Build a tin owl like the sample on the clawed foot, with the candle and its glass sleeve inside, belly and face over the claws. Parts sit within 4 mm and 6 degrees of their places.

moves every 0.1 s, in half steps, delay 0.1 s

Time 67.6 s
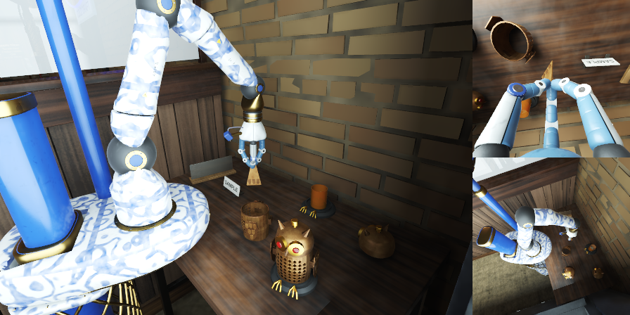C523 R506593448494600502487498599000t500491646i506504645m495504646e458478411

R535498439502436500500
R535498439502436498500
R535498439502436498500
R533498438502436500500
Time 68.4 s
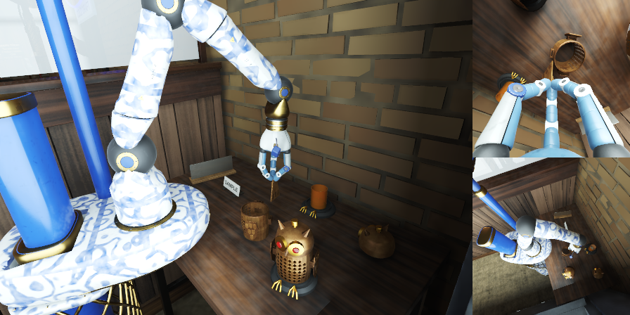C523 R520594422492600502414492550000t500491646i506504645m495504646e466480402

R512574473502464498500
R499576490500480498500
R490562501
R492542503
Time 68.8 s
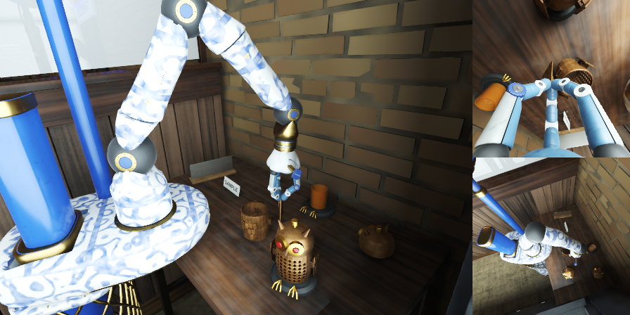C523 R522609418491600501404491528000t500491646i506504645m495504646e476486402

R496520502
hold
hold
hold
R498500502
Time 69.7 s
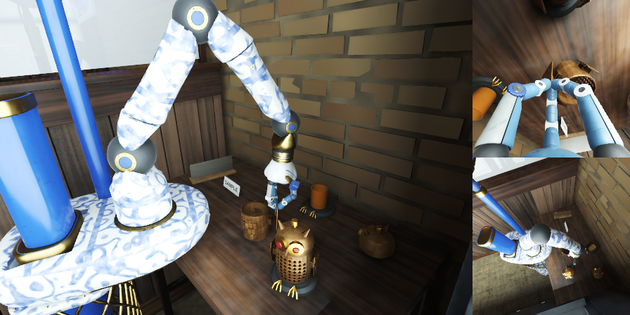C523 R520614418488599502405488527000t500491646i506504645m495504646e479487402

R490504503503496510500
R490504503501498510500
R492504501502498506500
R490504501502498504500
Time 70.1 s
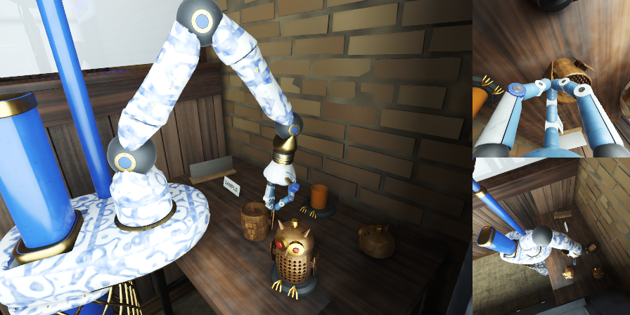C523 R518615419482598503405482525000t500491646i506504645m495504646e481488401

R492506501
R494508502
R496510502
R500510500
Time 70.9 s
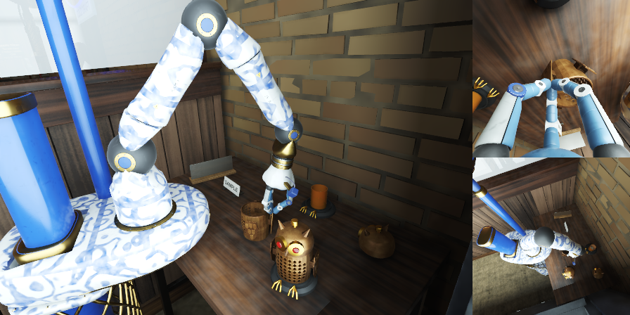C523 R517618419481598504405481524000t500491646i506504645m495504645e483490401

R498496500
R498498500
hold
hold
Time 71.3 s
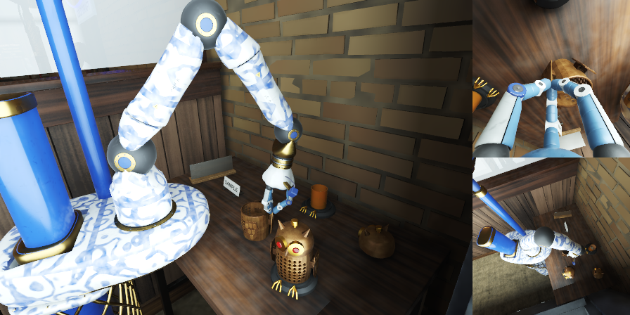C523 R517617419481598504405481524000t500491646i506504645m495504645e482490401

hold
R500502500t500511494i486492491m513492491
Rt500504498i495497497m505497497
Rt500499500i501500500m499500500
Rt500499500i501501500m499501500
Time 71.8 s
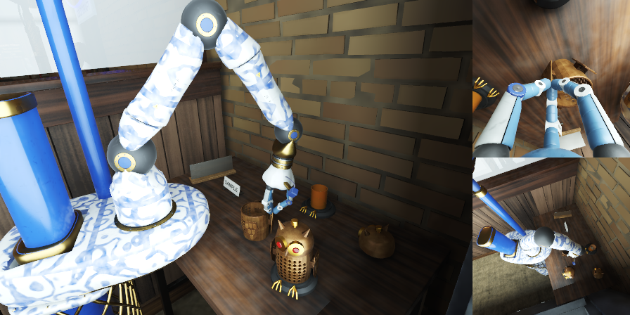C523 R517617419481598504405481524001t500490646i507505646m495504646e483490401

Rt500499500i501501500m498501500
Rt500498500i501501500m498501500
R500500500t500497499i502501499m497502500
R502500500m497502500
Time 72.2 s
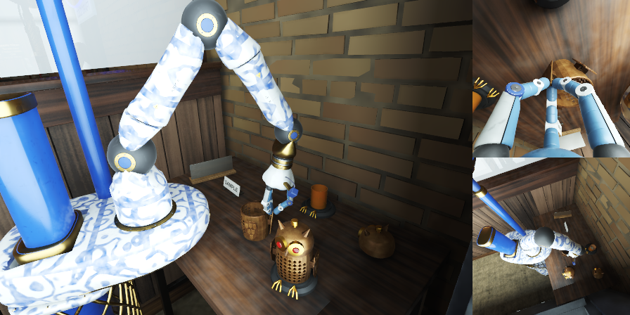C523 R517618419481598504405481524006t500487646i509505646m493505645e483490401

R504496500t500500499i501501500
R504492498t500501500
R502484498t500500501i502501501m497501501
R500482500m497501501
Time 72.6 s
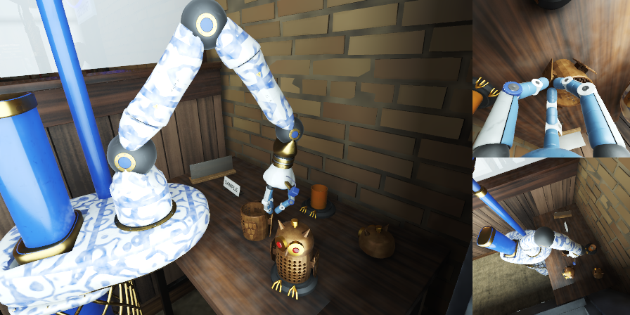C523 R517616419481598504405481524009t500487646i510506646m490507646e482489400

R500486500t500499501i502501501
hold
Rm499500500
Ri501500500
R500498500t500497500i503501500m497501500
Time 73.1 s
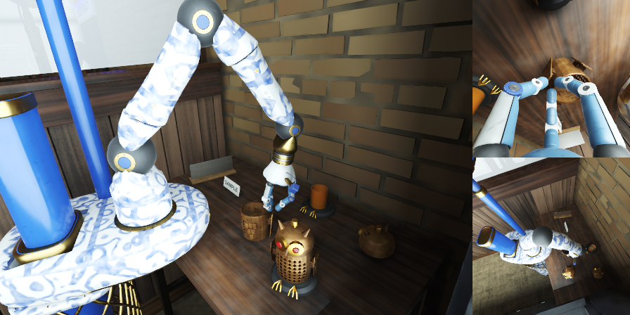C523 R517614419481598504405481524013t500485647i512507646m488507646e481489400

R500486500498502500500t500492500i508504500m492504500
R500470500498506498500t500487500i512507500m488507500
R498454500496522496500t500484500i515509500m485509500
R496446502492542495500t500482500i516509500m484509500
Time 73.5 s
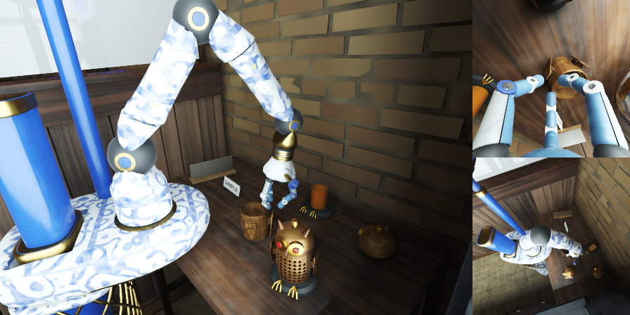C523 R517609419483598503407483531038t500473647i523513646m477513646e476486401

R494442502490554493500t500482500i516509500m484509500
R488446503490558493500t500482500i516509500m484509500
R473470508491558491500t500483500i516510500m484509500
R461496515493558491500t500483500i517510500m483510500
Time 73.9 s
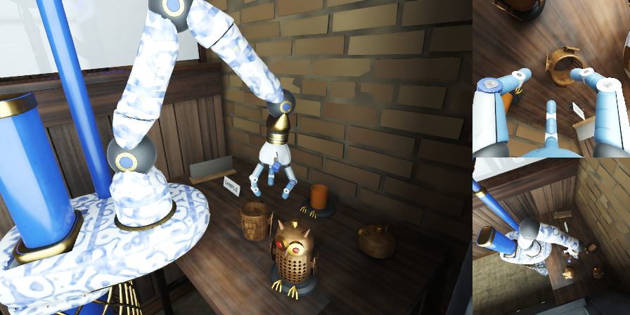C523 R515599420490599502426491566082t500450647i542524647m458524646e465480403

R455516517495558492500t500483500i516509500m484509500
R455526515495558492500
R461538513497558492500
R469544512497554492500
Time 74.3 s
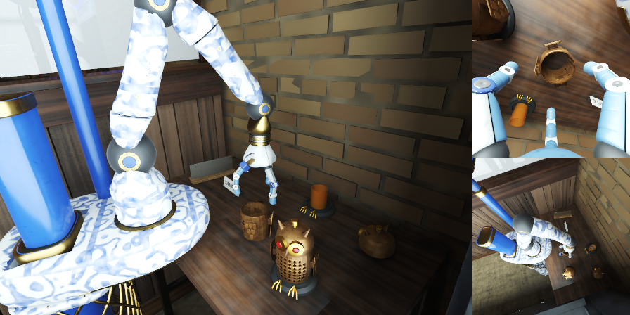C523 R506604423497600500459498591117t500433647i557533647m443533647e459478405

R479540506498536494500
R490530503500518496500
R498518500
R500506500500502500500
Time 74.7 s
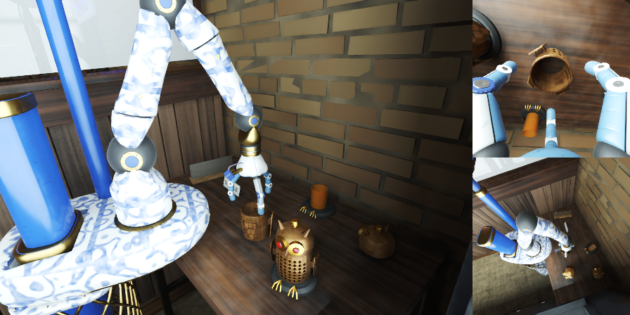C523 R503611423500600500476500597118t500433647i558533647m442533647e462479408

R500500500
hold
R500502500t500504500i498499500m503499500
R500510500t500507500i496498500m505498500
R498520498t500506500
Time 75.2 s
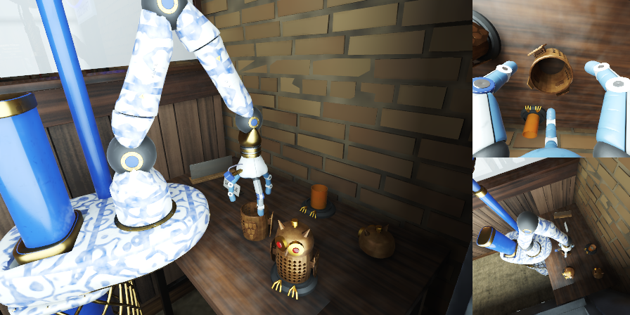C523 R503611424500600500476500597115t500435647i557533647m443533646e463479408

R498534498t500503500i496498500m505497500
R498540498500502500500i496498500m504497500
R500536500i496498500m504497500
R500526500t500502500i496498500m505497500
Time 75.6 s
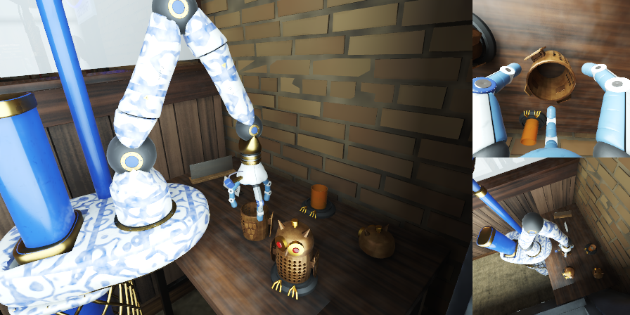C523 R503618423500600500477500597104t500439647i552530647m449529646e469483411

R500514500t500503500i496498500m505497500
Rt500504500i496498500m505497500
Rt500504500i496497500m505497500
Rt500503500i496497500m505497500
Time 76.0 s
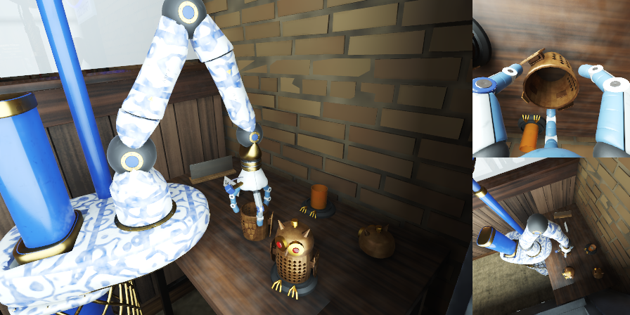C523 R503621423500600500477500597094t500443647i548528647m454526646e471484411

Rt500503500i496497500m500500501
Rt500503500i496498500m499501500
Rt500503500i496498500
Rt500504500i500501500
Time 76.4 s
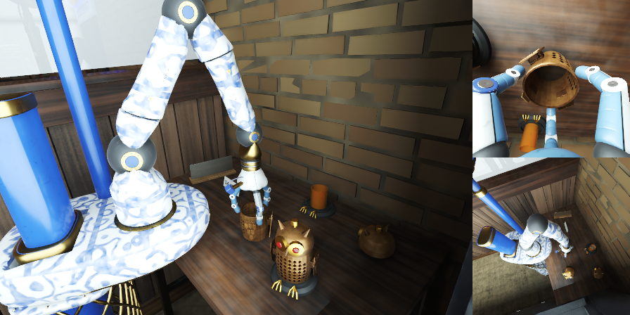C523 R503621423500600500477500597088t500447647i544525647m455526647e471484411

Rt500504500i501501500
Rt500500499i499500500
Rt500505499i491495499m508495499
Rt500512499i483490498m517490498
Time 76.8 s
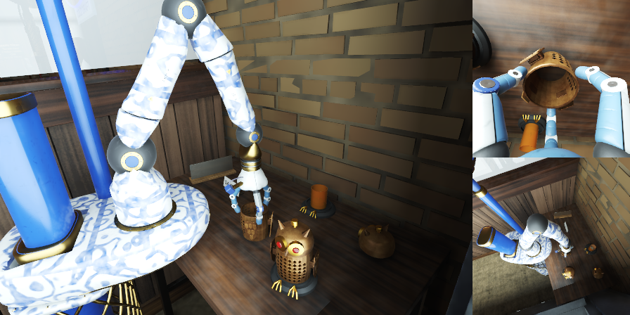C523 R503621423500600500477500597086t500449646i543525647m456526646e471484411

Rt500517498i478487495m522487496
Rm520489496
hold
Ri480488496
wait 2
R500488500
R500474500
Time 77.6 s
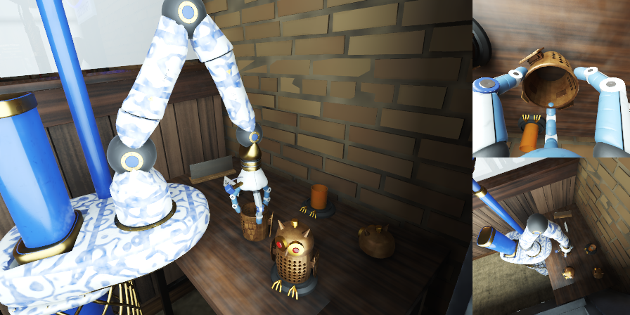C523 R503620423500600500477500597082t500450646i542524646m457525646e470483411

R506454502500496500500
R515436507500490500500
R541434519500478500500
R568442533500464500500
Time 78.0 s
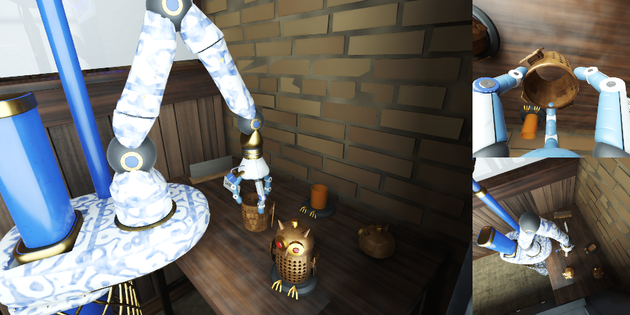C523 R507609425500600500469500595082t500450646i542524646m457525646e463479408

R587452543500456500500
R593456545500454500500e537518513
R593460545500454500500e541522515
R593460545500454500500
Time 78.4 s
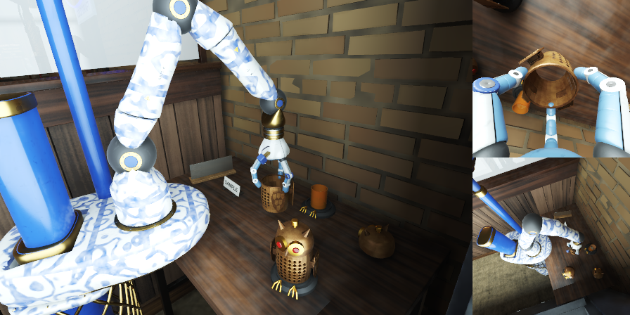C523 R525600434499600500440500580082t500450646i542524646m457525646e470483410

R595464545500454498500
R595468545502452498500
R595474545502452498500
R597480546500454498500
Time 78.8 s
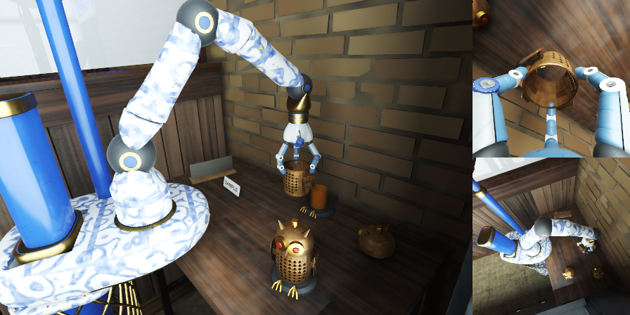C523 R545593444499600500417499556082t500450646i542524646m457525646e482491412

R589494545500462498500
R575508538502472498500
R552520526502484496500
R527524514500492496500
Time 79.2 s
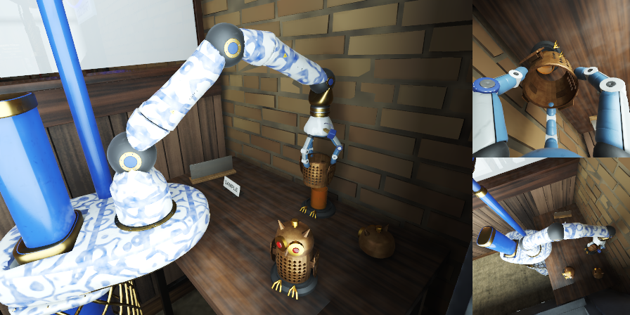C523 R561595452499600500407499536082t500450646i542524646m457525646e493503416

R510518507
hold
hold
Ri480487496m519489497
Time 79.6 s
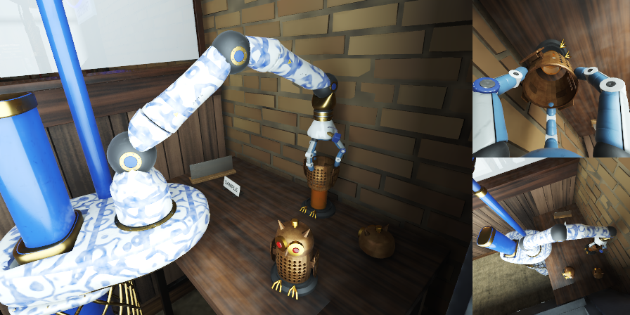C523 R562597452500600500406500535082t500450646i542524646m457525646e495505417

R498500500
R498508498
R496520498502502500500
R498534498502502498500
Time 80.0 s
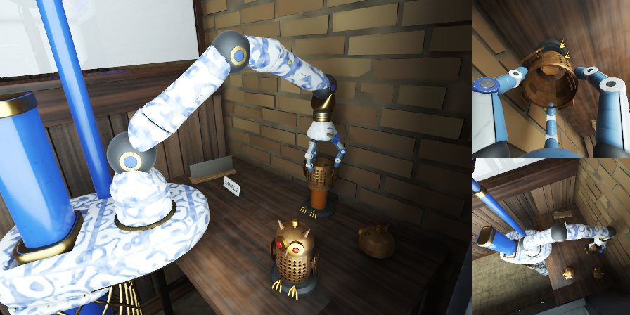C523 R562599452500600500407500535082t500450646i542524646m457524646e495505417

R500546498502502496500
R500554500
R500554500502502498500
R500546500
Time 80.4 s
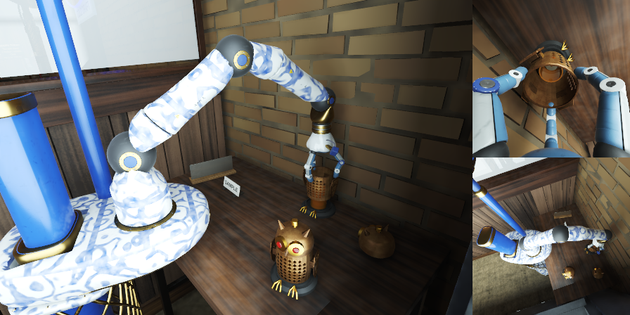C523 R561610452501600502407501537082t500450646i542524646m457524646e497508417

R500534498
R498518500
hold
R500498500
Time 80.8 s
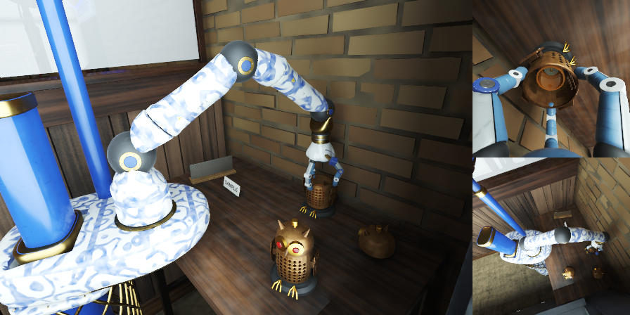C523 R561615452501600502407501537082t500450646i542524646m457524646e499510417

hold
hold
R500500500
R500504500502498500500
R500508500
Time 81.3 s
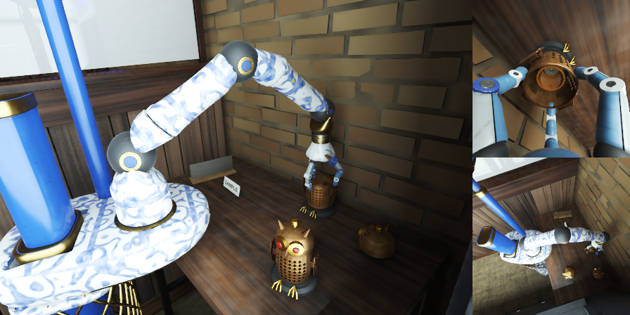C523 R562615452501600502407501537082t500450646i542524646m457524646e499510417

R500508500
R500506500
R500506500
R500508500
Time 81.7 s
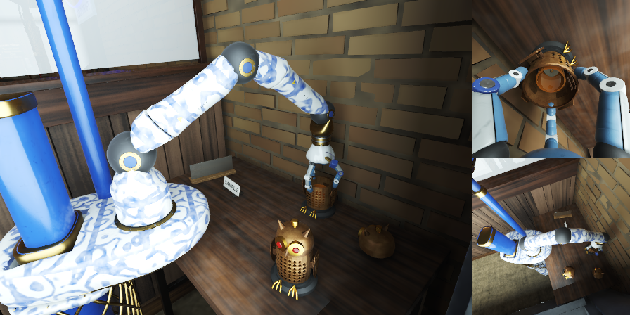C523 R562617452501600503407500536082t500450646i542524646m457524646e500511417

R500508500
R498506498
R500498498
hold
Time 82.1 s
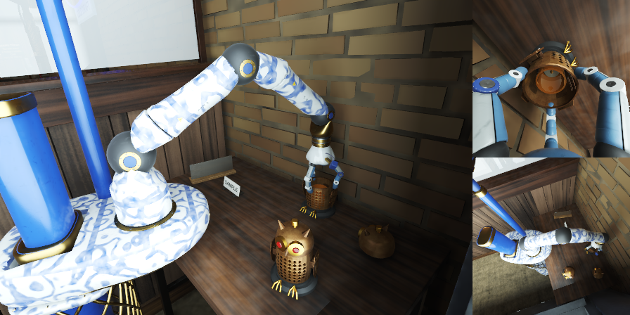C523 R562618452501600503407500536082t500450646i542524646m457524646e500512417

hold
hold
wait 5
R498498500t500512499i485490498m514491498
R496498500502502500500t500504500i495497500m505497500
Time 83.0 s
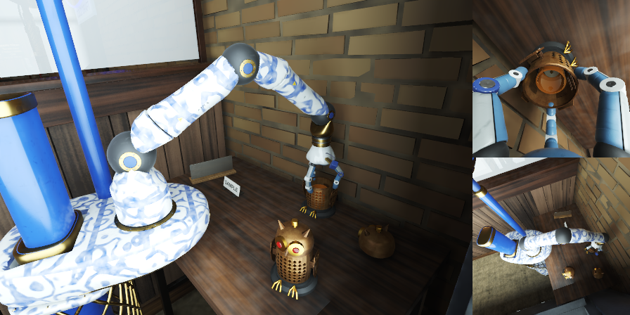C523 R562618452501600503407500536082t500450646i542524646m457524646e500511417

Rt500499500i501500500m499500500
R498500500t500499500i501501500m499501500
Rt500499500i501501500m499501500
R500500500t500498500i502501500m498501500
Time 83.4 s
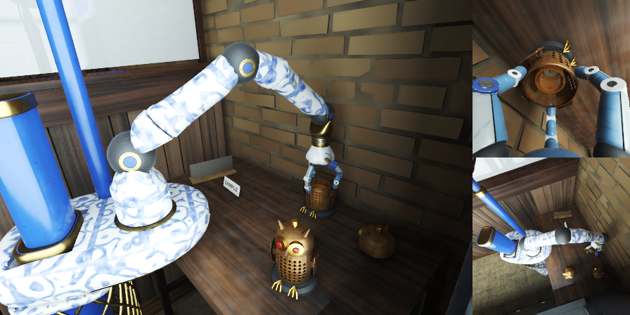C523 R561618452501600503407500537087t500448647i544525647m455525647e500511417

Rt500495500i505503500m495503500
Rt500489500i510506500m491505500
Rt500487500i513507500m488507500
hold
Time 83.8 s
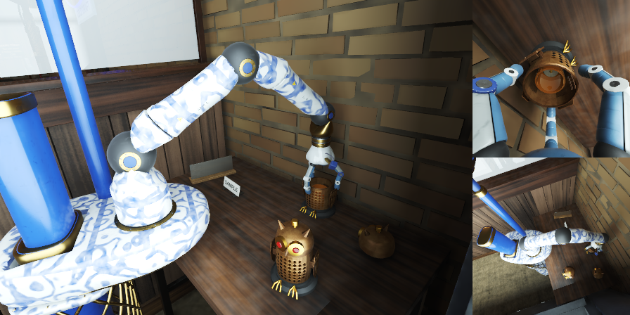C523 R561618452501600504407500537107t500437647i553530647m447530647e500511417

hold
hold
hold
R500498500t500501500i499500500m501500500
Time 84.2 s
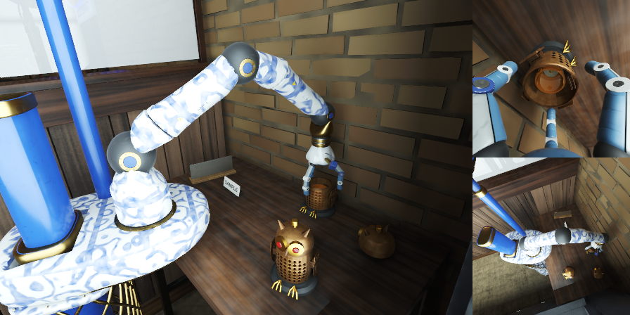C523 R561618452501600504407500537118t500433647i558533647m442533647e500511417

R500484500t500496500i504503500m496503500
R500466498500502500500t500494500i505504500m495503500
R505448490500514500500i505503500m495503500
R510438479498530502500
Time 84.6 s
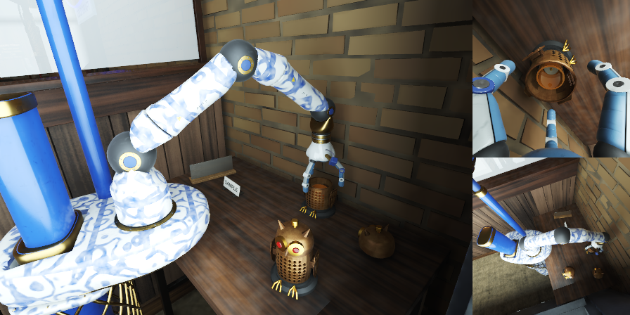C523 R562612451501600503409500540128t500428647i562536647m438536647e498508416

R514448469498550502500
R519466461498566502500
R521482458498574500500
R521492458498574500500
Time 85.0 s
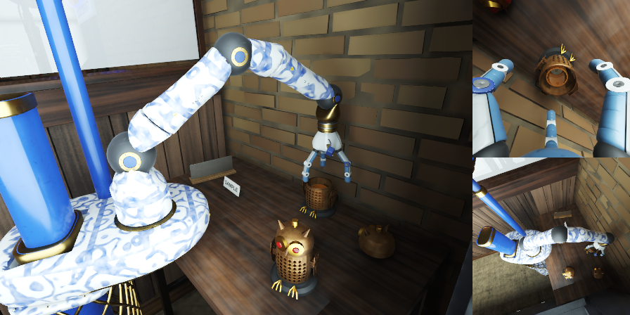C523 R565604444502600501434500575130t500427647i563536647m437537647e496505415

R519498457496572500500
R521500458496572500500
R521500458498574498500
R521500456498574498500
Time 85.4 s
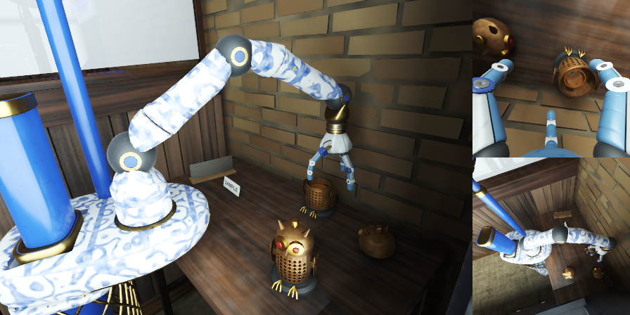C523 R570603435502600498481503598130t500427647i563536647m437537647e497507416

R521500456498572498500
R521500458496572498500
R521500458496574496500
R521500458498574494500
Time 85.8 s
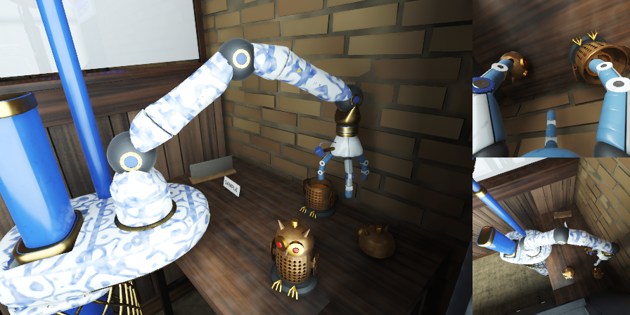C523 R574603426502600494534505594130t500427647i563536647m437537647e498509416

R521504456498572494500
R521504456496572494500
R521506458496572494500e511522509
R521508458498572494500e511524509
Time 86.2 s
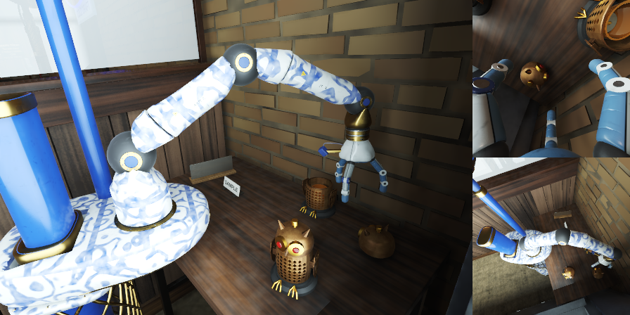C523 R579604417503600491577504564130t500427647i563536647m437537647e501513417

R521510458499572492500e514524503
R521512458497574492500
R519514457497574490500
R519518459499572490500
